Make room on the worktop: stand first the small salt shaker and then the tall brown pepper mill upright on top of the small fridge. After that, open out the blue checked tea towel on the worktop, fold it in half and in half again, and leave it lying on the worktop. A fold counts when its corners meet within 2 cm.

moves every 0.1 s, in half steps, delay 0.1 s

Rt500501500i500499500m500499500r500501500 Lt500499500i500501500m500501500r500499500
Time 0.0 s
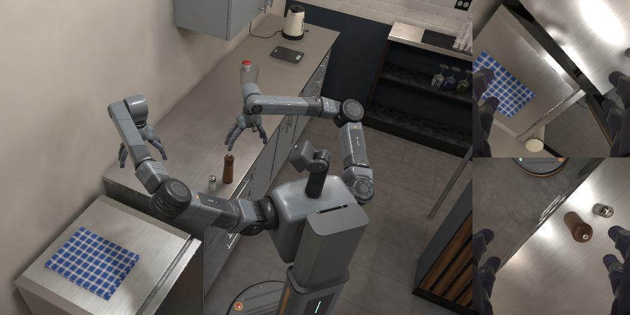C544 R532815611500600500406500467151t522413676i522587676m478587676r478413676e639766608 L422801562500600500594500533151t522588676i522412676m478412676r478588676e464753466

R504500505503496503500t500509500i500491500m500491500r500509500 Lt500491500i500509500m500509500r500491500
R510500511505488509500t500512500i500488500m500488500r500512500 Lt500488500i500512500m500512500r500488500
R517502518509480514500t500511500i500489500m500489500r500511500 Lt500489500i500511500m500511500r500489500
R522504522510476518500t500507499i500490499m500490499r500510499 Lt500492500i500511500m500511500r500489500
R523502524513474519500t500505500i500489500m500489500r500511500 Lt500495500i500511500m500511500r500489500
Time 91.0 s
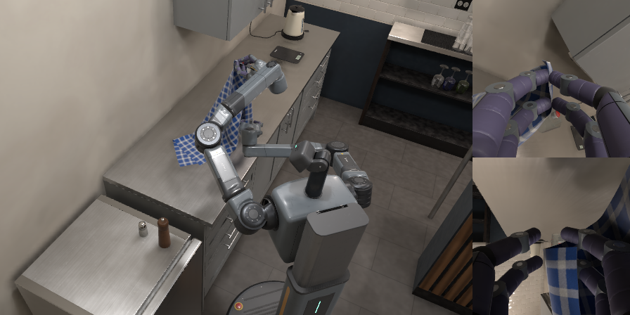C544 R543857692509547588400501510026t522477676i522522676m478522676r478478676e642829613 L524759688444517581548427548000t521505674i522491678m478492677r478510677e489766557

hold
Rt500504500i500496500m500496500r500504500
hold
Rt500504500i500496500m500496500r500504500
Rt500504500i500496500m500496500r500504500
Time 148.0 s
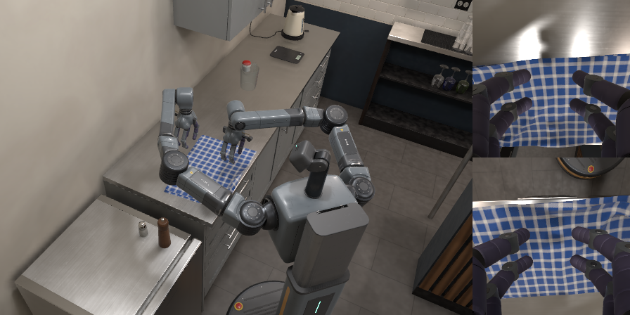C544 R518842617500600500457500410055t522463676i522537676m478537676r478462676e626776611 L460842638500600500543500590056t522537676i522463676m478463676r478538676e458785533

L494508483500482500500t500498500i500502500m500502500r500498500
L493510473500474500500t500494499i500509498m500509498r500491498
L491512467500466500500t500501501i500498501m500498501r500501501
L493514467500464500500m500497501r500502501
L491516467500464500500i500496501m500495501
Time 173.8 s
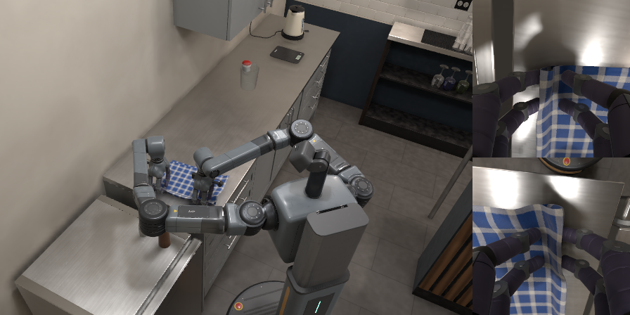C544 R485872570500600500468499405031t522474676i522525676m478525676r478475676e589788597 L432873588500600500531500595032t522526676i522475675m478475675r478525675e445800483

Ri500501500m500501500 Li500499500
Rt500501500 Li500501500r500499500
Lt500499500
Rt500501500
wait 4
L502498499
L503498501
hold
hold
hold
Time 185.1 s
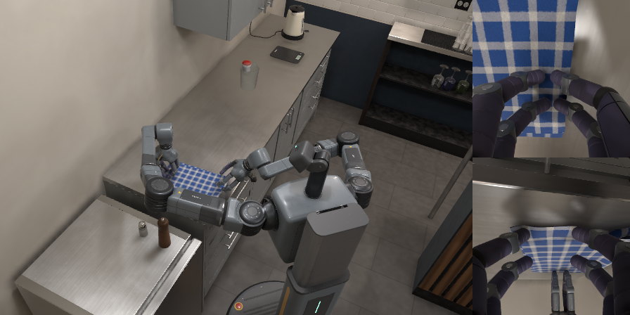C544 R508870600440578516473500404056t522462676i522538676m478538676r478462676e653815615 L438874612500600500406500533003t522506675i522483676m478492676r478512676e447796507

Lt500496500i500504500m500504500r500495500
Lt500497500i500504500m500505500r500495500
Li500504500r500494499
Li500505500r500493499
Li500506500r500492499
Li500506499
Li500508499
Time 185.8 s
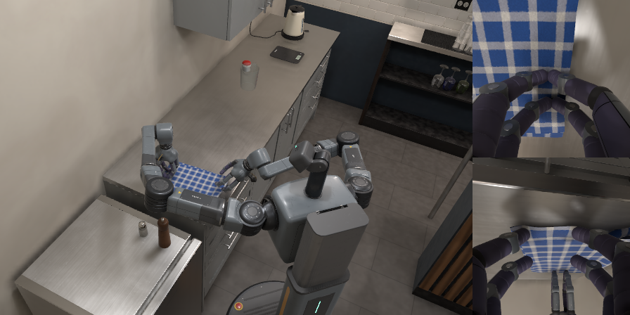C544 R508870600440578516473500404056t522462676i522538676m478538676r478462676e653815615 L438873612500600500406500533000t522504677i522487677m478493678r478509678e447796507

L500502500i500508499
L502504499i500508499
Li500507498
L501502502t500487494i500518491m500520490r500479490
L501502504t500477487i500533481m500534480r500465480
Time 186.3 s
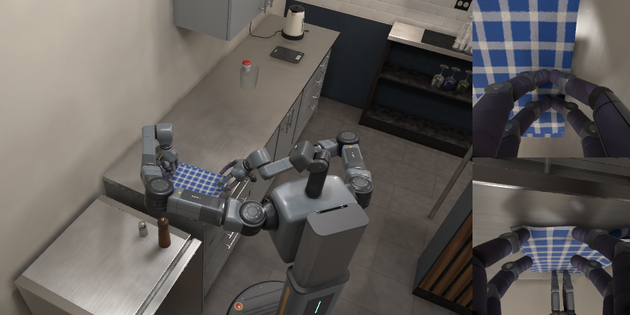C544 R508870600440578517473500404056t522462676i522538676m478538676r478462676e653815615 L438874612500600500405500533000t522505677i522490678m478493678r478508678e447796507

L502502506t500469480i500543470m500545468r500455468
L503502508i500543471m500544469r500455469
hold
Lt500471482r500456470
L501500502
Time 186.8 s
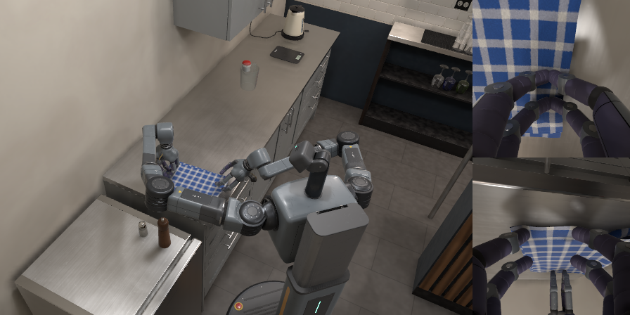C544 R508870600440578517473500404056t522462676i522538676m478538676r478462676e653815615 L439874613500600500406500533000t522503676i522491677m478494677r478506677e447796508

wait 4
L502498499
L504494499
hold
L502498499
hold
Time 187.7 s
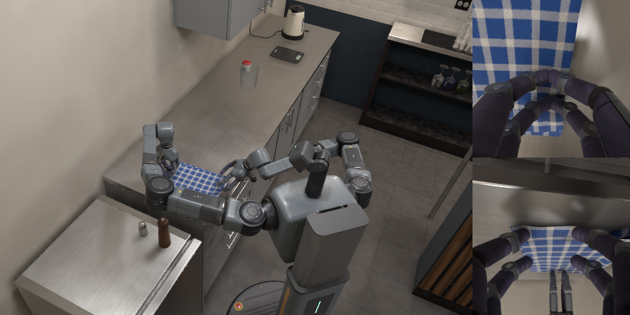C544 R508870600440578516473500404056t522462676i522538676m478538676r478462676e653815615 L439873613500600500406500533000t522503676i522491677m478494677r478506677e447795508

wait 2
Li500542472
Lt500481487i500532479m500533478r500467478
Lt500506497i500504493m500503493r500497493
Lt500522500i500479499m500476499r500524499
Lt500528501i500473501m500471500r500529500
Lt500524502
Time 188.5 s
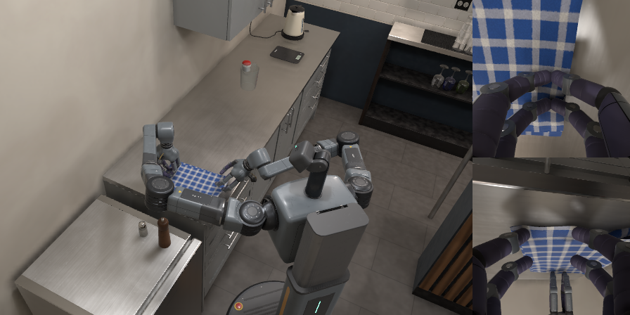C544 R508870600440578516473500404056t522462676i522538676m478538676r478462676e653815615 L439873613500600500406500533015t522517675i522483674m478484675r478516675e447795508

Lt500513500
hold
hold
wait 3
L500502500
L500504500
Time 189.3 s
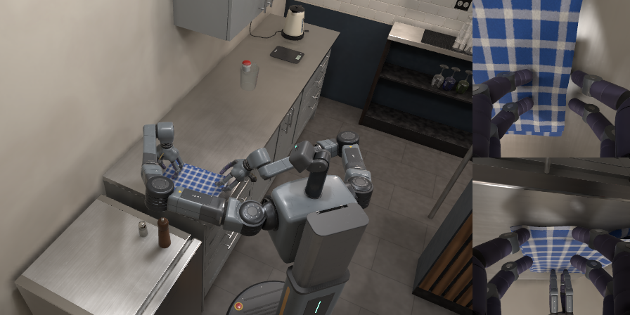C544 R508870600440578516473500404056t522462676i522538676m478538676r478462676e653815615 L439873613500600500406500533052t522536676i522465676m478465676r478536676e447795508

L500504500
hold
hold
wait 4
Lt500495500i500505500m500505500r500494500
hold
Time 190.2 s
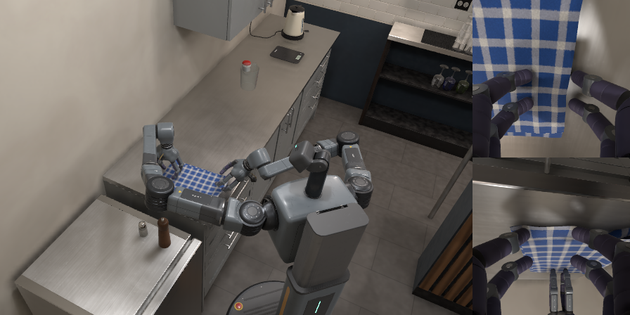C544 R508870600440578516473500404056t522462676i522538676m478538676r478462676e653815615 L439874613500600500406500533050t522535676i522466676m478465676r478535676e447796508

Li500505500m500505500
Lt500496500i500505500m500505500r500494500
Lt500496500i500505500m500505500r500495500
Lt500496500i500505500m500505500r500494500
Lt500496500i500505500m500505500r500494500
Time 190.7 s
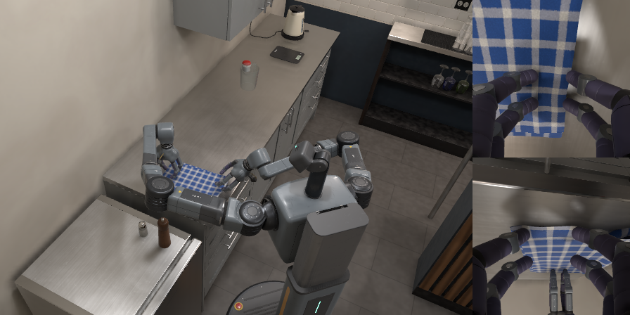C544 R508870600440578516473500404056t522462676i522538676m478538676r478462676e653815615 L439874613500600500406500533034t522527676i522474676m478474676r478526676e447796508

Lt500496500i500505500m500505500r500494500
Lt500496500i500505500m500505500r500494500
Lt500496500i500505500m500505500r500494500
Lt500496500i500505500m500505500r500494500
Lt500496500i500505500m500505500r500494500
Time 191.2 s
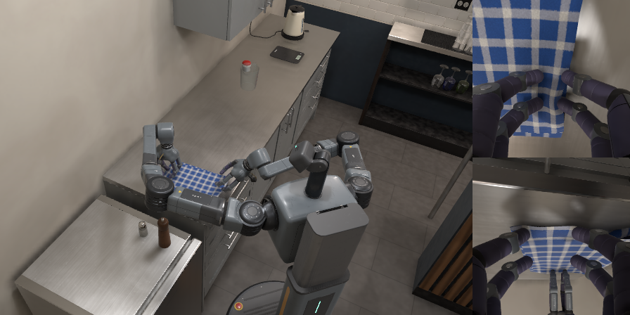C544 R508870600440578516473500404056t522462676i522538676m478538676r478462676e653815615 L439874613500600500406500533021t522521676i522481676m478481676r478517676e447796508

Lt500496501i500505500m500505500r500494500
Lt500496501i500505500m500505500r500494500
Lt500495500i500505500m500505500r500494500
Lt500494500i500505500m500505500r500494500
Lt500494500i500505500m500505500r500494500
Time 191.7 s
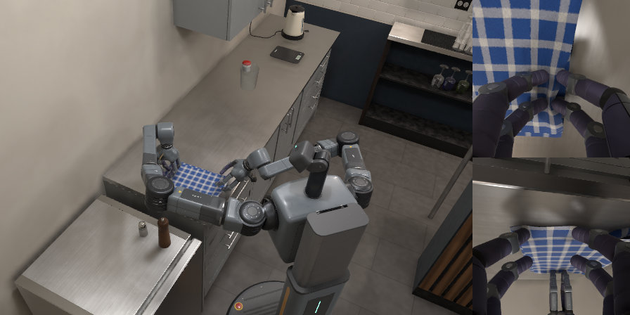C544 R508870600440578516473500404056t522462676i522538676m478538676r478462676e653815615 L439874613500600500406500533006t522514676i522488676m478488676r478509677e447796508

Lt500494500i500506500m500506500r500493500
Lt500494500i500506500m500507500r500493499
Lt500493499i500507499m500505499r500495498
Lt500497498i500505498r500494497
Lt500486493i500520490m500521490r500478489
Lt500476487i500534480m500535480r500464479
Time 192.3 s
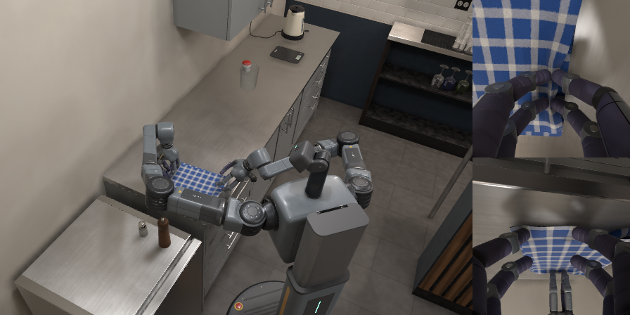C544 R508870600440578516473500404056t522462676i522538676m478538676r478462676e653815615 L439873613500600500406500533000t522509676i522491677m478489677r478508678e447796508

Lt500469482i500544471m500545471r500454469
hold
Lm500545471
Lr500454469
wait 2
L501492504
L503484509
L505494515
L507506514
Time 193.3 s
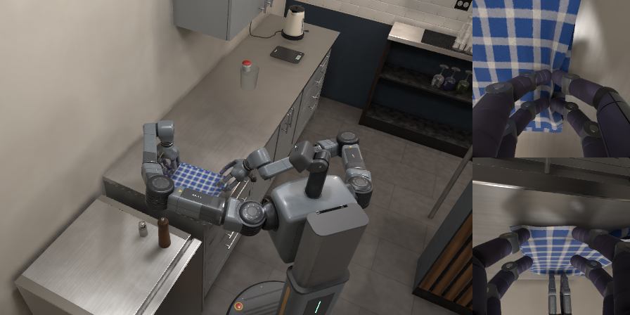C544 R508870600440578517473500404056t522462676i522538676m478538676r478462676e653815615 L440872615500600500406500533000t522508676i522491677m478489677r478508678e447795510

L505508509
hold
hold
hold
hold
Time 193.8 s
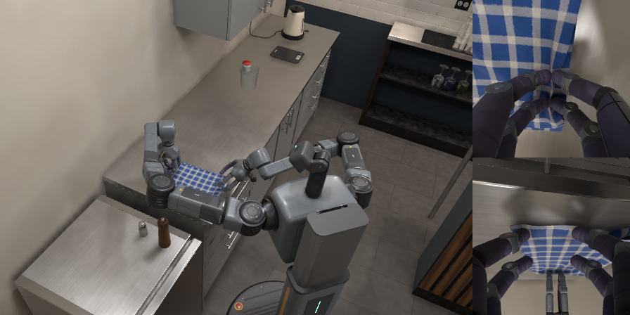C544 R508870600440578517473500404056t522462676i522538676m478538676r478462676e653815615 L440873616500600500406500533000t522508676i522491677m478489677r478508678e448795511

L501500504
L502500506
L502502506
L501506502
hold
hold
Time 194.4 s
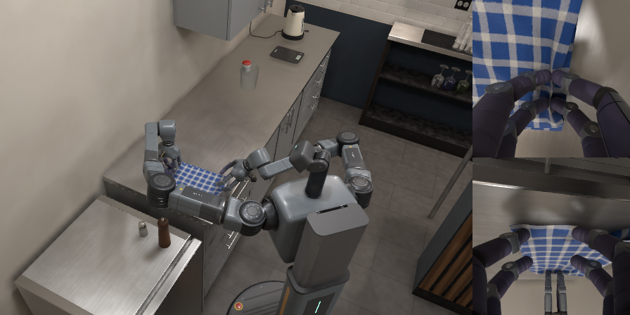C544 R508870600440578517473500404056t522462676i522538676m478538676r478462676e653815615 L441873617500600500406500533000t522508676i522491677m478489677r478508678e448795512

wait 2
Lt500474485i500539475m500540475r500459473
Lt500493494i500516489m500518489r500483488
Lt500515499i500488497m500490497r500513497
Lt500523500i500477499m500479499r500523498
Lt500525501i500472501m500475501r500527500
L500500500t500512500i500484501m500485501r500517501
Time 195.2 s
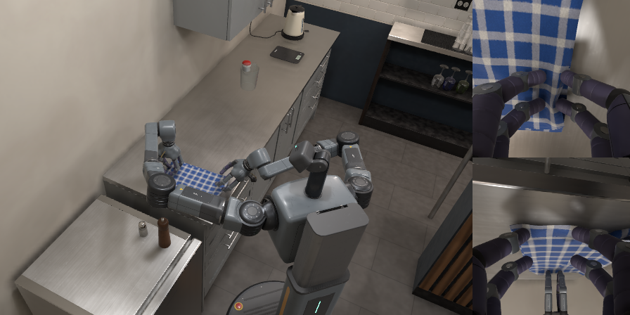C544 R508870600440578516473500404056t522462676i522538676m478538676r478462676e653815615 L441874617500600500406500533037t522530676i522473675m478473676r478527675e448795512

Lt500502500i500495500m500495500r500505500
hold
Lm500501500
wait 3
R505474502501498502500e509480501 L500476500
R515452507499496504500 L501452502
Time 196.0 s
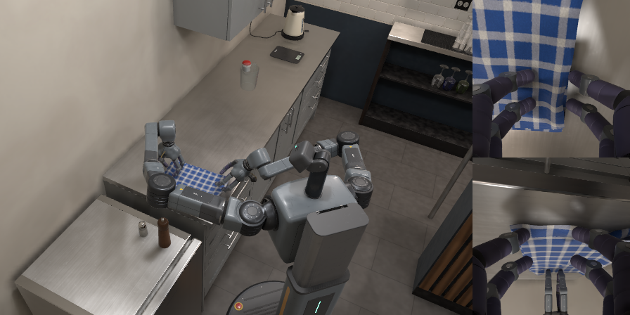C544 R508870600440578516473500404056t522462676i522538676m478538676r478462676e653813616 L441873617500600500406500533045t522532676i522468675m478468676r478532675e448795512

R538458519501488515500 L505428513
R561478530502480525500 L509422526
R573488538503478528500 L516430554e520472552
R573492538504478530500 L522448575e531474576
R570494537502478531500 L520460584e538480580
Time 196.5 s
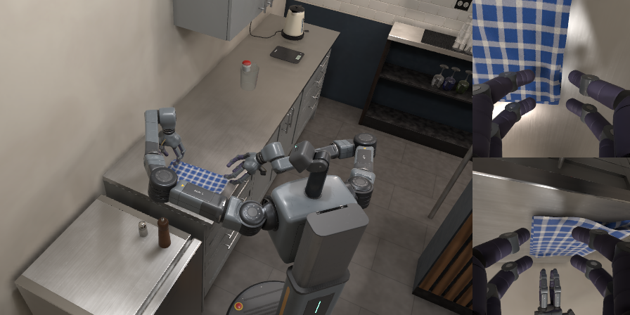C544 R521861606425565508488499401056t522462676i522538676m478538676r478462676e682813607 L443855626500600500406500533045t522532676i522468675m478468676r478532675e452789522

R567496534501478527500 L519468580
R554494528502482523500 L516474564
R539494520502488518500 L511482545
R518496511 L503490522
R503500503501498502500 L500498506
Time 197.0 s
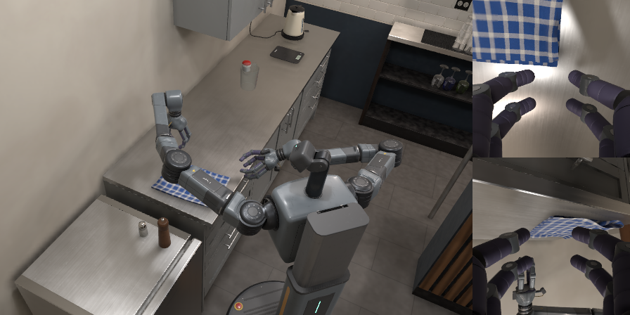C544 R535859614412547496504499400056t522462676i522538676m478538676r478462676e699809597 L447848643500600500406500533045t522532676i522468675m478468676r478532675e461787538

hold
hold
R510482516t500496500i500504500m500504500r500496500 L508478493t500505500i500495500m500495500r500505500
R519464536t500493500i500507500m500507500r500493500 L516454486t500513500i500487500m500487500r500513500
R526448552 L524434479
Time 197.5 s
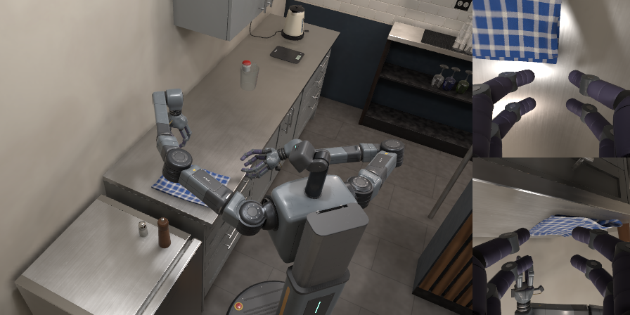C544 R537857617412547496504500400059t522460676i522539676m478539676r478461676e700806596 L448845643500600500406500533050t522535676i522466675m478466676r478534675e460785537

R528442558 L528428476
R525448553 L523436480
R517462538e505486496 L516456486e499490496
R509480520 L508478493e501490496
Le501492497
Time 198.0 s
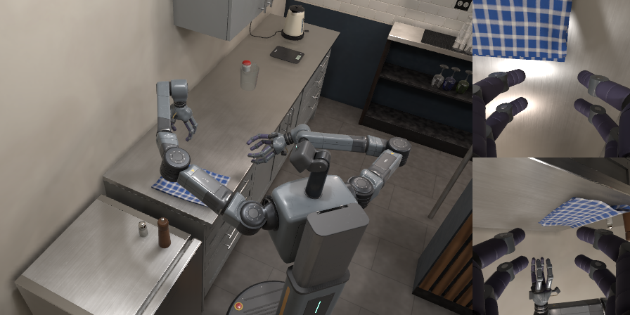C544 R543844629412547496504500400069t522456676i522544676m478544676r478456676e702802594 L454829638500600500406500533070t522545676i522456675m478456676r478544675e459780533

L499498498
hold
hold
hold
R500500500
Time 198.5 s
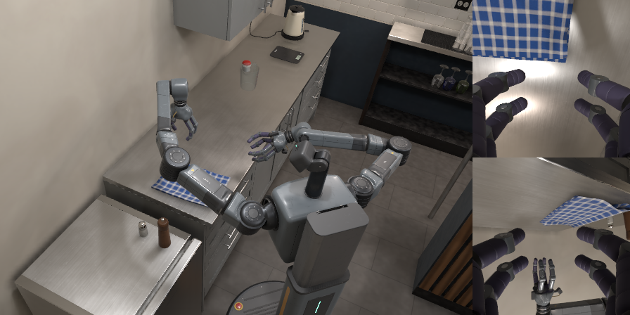C544 R543844629412547496504500400069t522456676i522544676m478544676r478456676e702802594 L454829637500600500406500533070t522545676i522456675m478456676r478544675e459779532

hold
L500500500
hold
hold
hold
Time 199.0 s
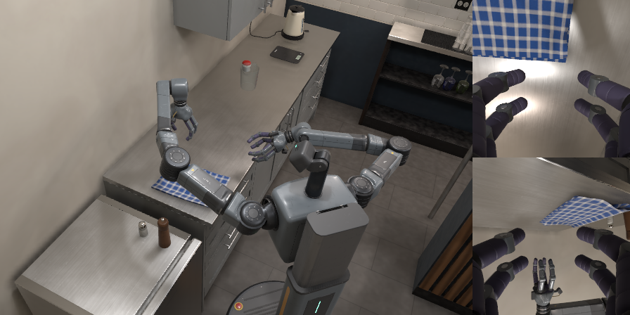C544 R543844629412547496504500400069t522456676i522544676m478544676r478456676e702802594 L454829637500600500406500533070t522545676i522456675m478456676r478544675e459779533

done
